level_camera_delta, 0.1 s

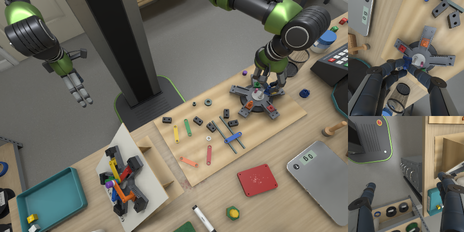R -363 534 361, 15 96 -25, 47 -29 -83, 126, tips 0 -75 146, 12 74 147, -12 74 147. L 279 564 364, 28 95 -15, -79 32 52, 2, tips 0 11 145, 12 -12 147, -12 -4 145. Base. Camera 697, -7 90 42, 100 8 0

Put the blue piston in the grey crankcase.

R500500500500500500500i500500500m500500500 L486496511511542489498t500496499i500507497m500500500 B500500500
